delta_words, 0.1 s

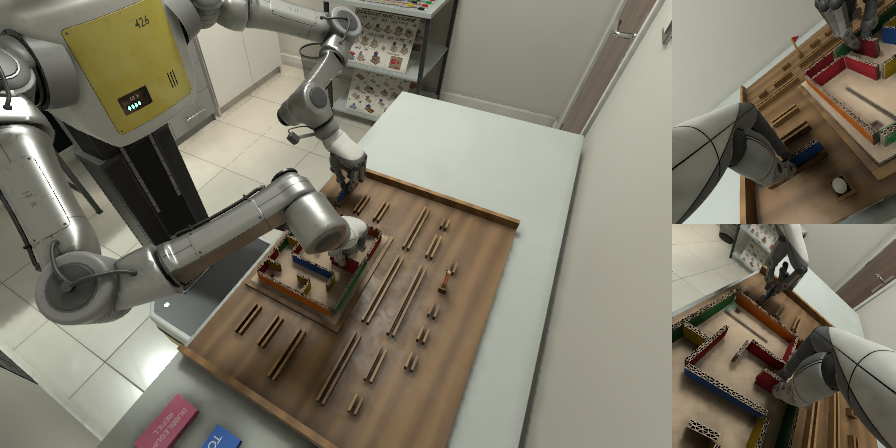R -3 635 451, 0 100 -8, 51 7 86, 0, tips 17 44 134, 18 60 135, 7 49 68, -11 46 60. L 10 651 699, 0 100 0, -87 0 49, 0, tips 17 -40 135, 18 -58 136, 7 -48 80, -11 -44 71. Base. Camera 698, -2 76 65, 100 3 0

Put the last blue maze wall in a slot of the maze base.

R left 1 down 2 away 3 tipaway 0 open 1t501512496i502489496m500500500r500499501 L right 0 open 1t501490496i502512496m500501497r500500497 B500500500
